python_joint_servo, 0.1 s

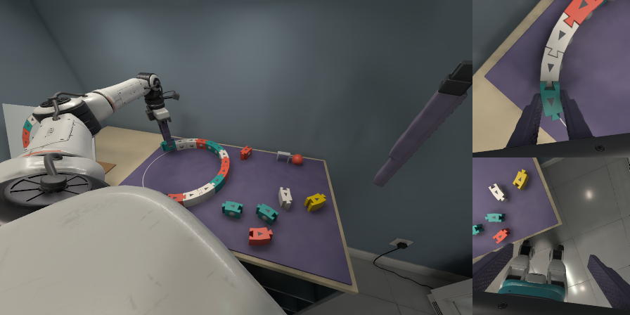R joints 135 18 -98 90 -47 97 -108, 371 -42 336, 0 0 -100, 0 -100 0, 128. L joints 60 86 -58 54 -93 91 -38, 329 729 69, -1 0 -100, -9 -100 0, 32. Torso joints 390. Base. Head 46 40. Camera 129 61 489, 53 55 -64, 72 -70 0
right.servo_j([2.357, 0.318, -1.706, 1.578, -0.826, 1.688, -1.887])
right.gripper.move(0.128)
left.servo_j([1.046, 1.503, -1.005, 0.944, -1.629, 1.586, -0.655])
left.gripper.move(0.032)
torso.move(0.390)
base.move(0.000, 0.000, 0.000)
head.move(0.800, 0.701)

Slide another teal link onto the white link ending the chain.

left.servo_j([1.016, 1.495, -1.021, 0.936, -1.606, 1.546, -0.663])
left.gripper.move(0.021)
